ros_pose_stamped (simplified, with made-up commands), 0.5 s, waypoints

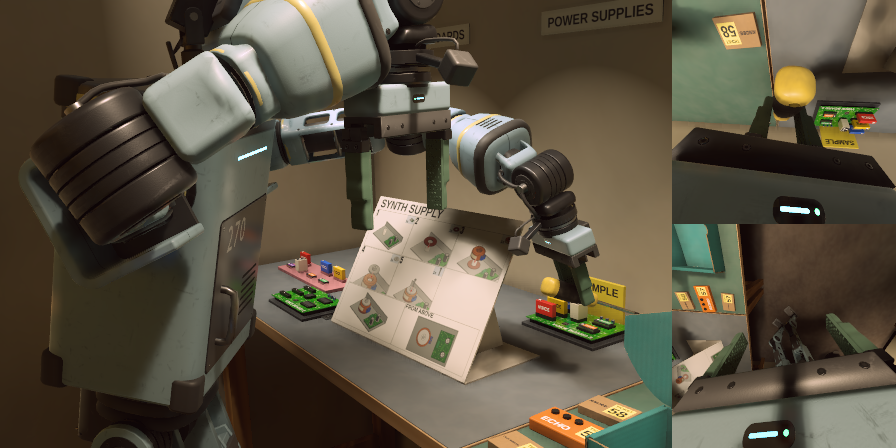R 368 -370 394, 0 0 -100, -57 -82 0, 110. L 625 68 164, 31 14 -94, -41 91 0, 30. Base. Camera 409 -1052 518, -15 97 -20, 99 15 -5
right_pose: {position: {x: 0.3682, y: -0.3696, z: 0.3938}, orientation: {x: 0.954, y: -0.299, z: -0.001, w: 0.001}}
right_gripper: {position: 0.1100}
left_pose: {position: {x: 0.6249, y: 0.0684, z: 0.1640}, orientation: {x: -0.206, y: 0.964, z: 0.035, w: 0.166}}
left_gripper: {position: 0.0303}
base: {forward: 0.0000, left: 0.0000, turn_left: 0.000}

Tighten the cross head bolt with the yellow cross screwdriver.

right_pose: {position: {x: 0.3675, y: -0.3699, z: 0.3939}, orientation: {x: 0.954, y: -0.299, z: -0.002, w: 0.001}}
left_pose: {position: {x: 0.5787, y: 0.0824, z: 0.0475}, orientation: {x: -0.325, y: 0.892, z: 0.107, w: 0.296}}
left_gripper: {position: 0.0000}
base: {forward: -0.0001, left: 0.0004, turn_left: 0.000}
